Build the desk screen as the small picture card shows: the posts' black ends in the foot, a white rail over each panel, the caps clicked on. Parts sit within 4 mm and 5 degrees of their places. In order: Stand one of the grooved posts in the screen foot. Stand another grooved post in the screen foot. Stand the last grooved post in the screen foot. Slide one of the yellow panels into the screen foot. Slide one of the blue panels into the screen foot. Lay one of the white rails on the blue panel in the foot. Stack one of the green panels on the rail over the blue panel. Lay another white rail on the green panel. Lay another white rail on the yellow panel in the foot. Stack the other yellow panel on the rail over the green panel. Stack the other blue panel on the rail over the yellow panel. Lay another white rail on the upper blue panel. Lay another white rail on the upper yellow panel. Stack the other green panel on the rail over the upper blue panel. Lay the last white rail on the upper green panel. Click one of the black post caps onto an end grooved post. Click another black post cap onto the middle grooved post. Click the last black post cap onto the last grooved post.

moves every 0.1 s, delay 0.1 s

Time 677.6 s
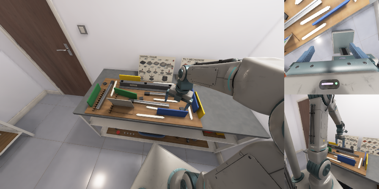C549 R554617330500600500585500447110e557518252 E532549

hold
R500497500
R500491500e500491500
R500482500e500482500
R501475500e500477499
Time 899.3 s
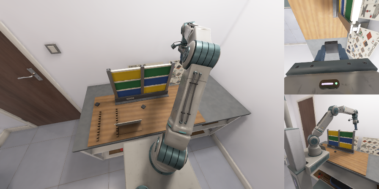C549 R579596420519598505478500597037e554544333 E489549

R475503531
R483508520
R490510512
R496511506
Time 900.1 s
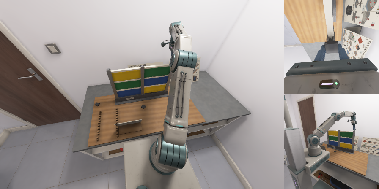C549 R569601431520598504479500598037e550554342 E489549

hold
R500501500
R500503499
R500507499
R500509499
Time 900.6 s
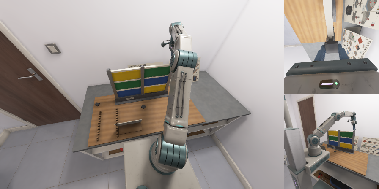C549 R569602431520598504479500598037e550553342 E489549

R500509500
R500509500
R500509500
R500509500
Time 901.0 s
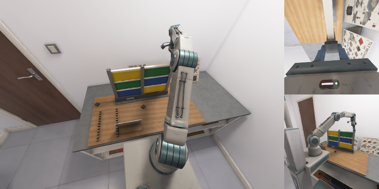C549 R569605431520598504479500598037e550553341 E489549

R500510500
R500513501
R501515502
hold
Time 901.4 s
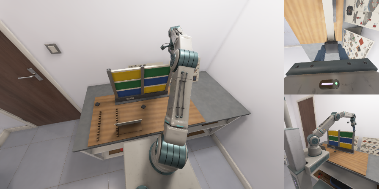C549 R569606432520598505479499598037e550552342 E489549

hold
R500510501
R500505501
R500500501
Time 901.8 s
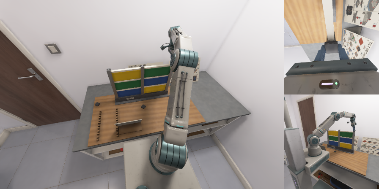C549 R569606431520598505479499598037e550552341 E489549

R501497501
R500496500
R500496499
hold
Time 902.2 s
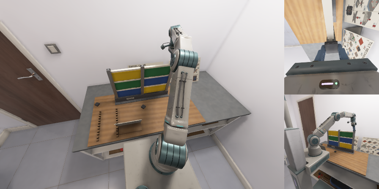C549 R569605431520598505479500598037e550553341 E489549

hold
R500500499
R500502499500501500519
hold
hold
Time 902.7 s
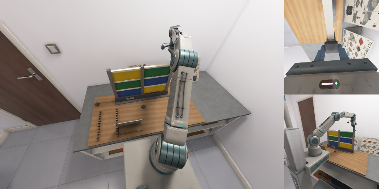C549 R569606431520598505479499598056e550552341 E489549

hold
hold
R500495500
R500489500
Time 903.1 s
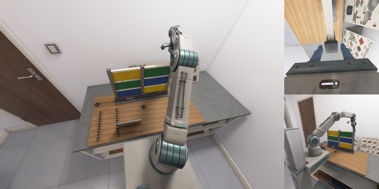C549 R569605431520598504480500598056e550553341 E489549

R499483500
R498480499499499500500
R494482495499497501500
R488486490499495503500
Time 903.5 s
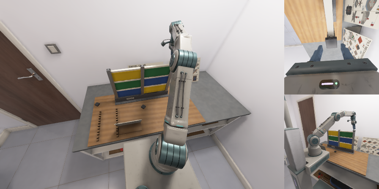C549 R568598430519598504478500597056e549553341 E489549

R477489480499492505500
R466493471498489507506
R459501466498487508500
R457509465497486507500
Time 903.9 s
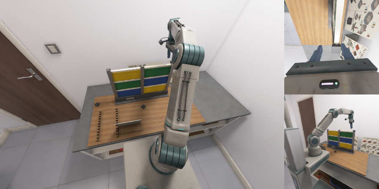C549 R556595420510599504464500593062e548541330 E489549

R457519467497487506500
R458526469497488505500
R461532472498489505500
R465536474498490504500
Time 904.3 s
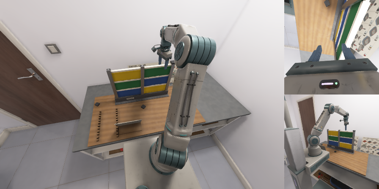C549 R539605407503600502448500585062e545532320 E489549

R466539476498490503500
R466541478498490502500
R466541478499489501500
R467541479499488501500
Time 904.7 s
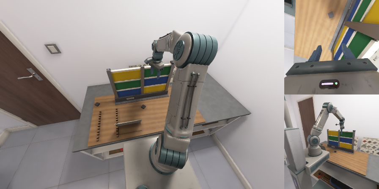C549 R526622397500600499436500577062e543531318 E489549

R469542480499488501500
R470545481499489501500
R474547482500490500500
R477547482501492500500
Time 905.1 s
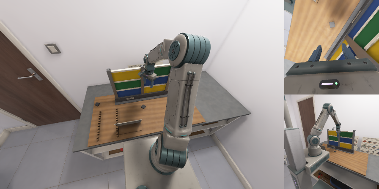C549 R514641389499600498424501566062e540533322 E489549

R482544485501494500500
R486540489501496500500
R491536494
R496534497
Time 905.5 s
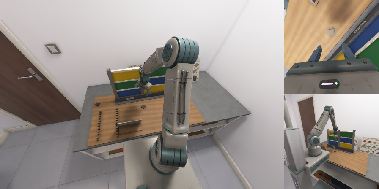C549 R508658384500600499421500561062e536538328 E489549

R499541499
R501549500
R500553500
R500550500500500499500
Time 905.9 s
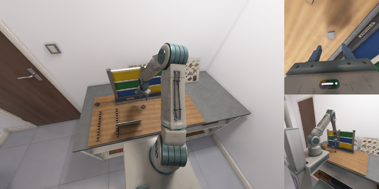C549 R508677384500600499421500561062e534548339 E489549

R500542500
R500534500
R500523500
R500514500
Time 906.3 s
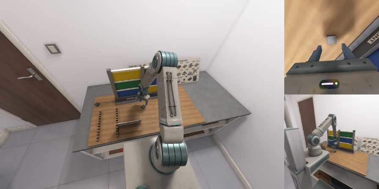C549 R507692384501600499421501561062e530558346 E489549

hold
R500501500
hold
hold
R500505499
